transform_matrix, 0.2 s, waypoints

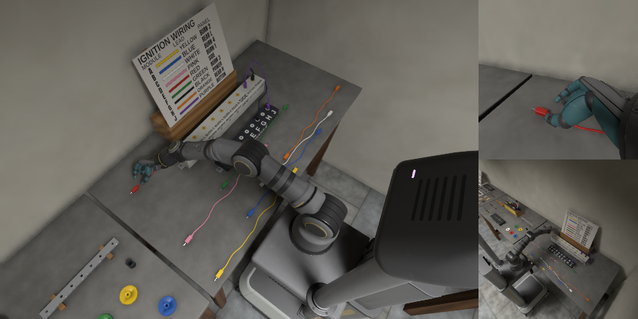R 685 191 900, 2 70 -71, 100 -3 0, 16, tips 13 20 104, 13 59 105, 6 37 62. Base. Camera 86 381 1873, 30 -43 -85, -81 -59 1
matrix: 0.021 1.000 0.015 0.685 0.713 -0.026 0.701 0.191 0.701 -0.004 -0.713 0.900; gripper: 0.016; thumb: 0.013 0.020 0.104; index: 0.013 0.059 0.105; middle: 0.006 0.037 0.062
base: 0.000 0.000 0.000

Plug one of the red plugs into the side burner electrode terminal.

matrix: 0.021 1.000 0.018 0.686 0.713 -0.028 0.701 0.191 0.701 -0.002 -0.713 0.899; thumb: 0.012 0.019 0.104; index: 0.013 0.060 0.105
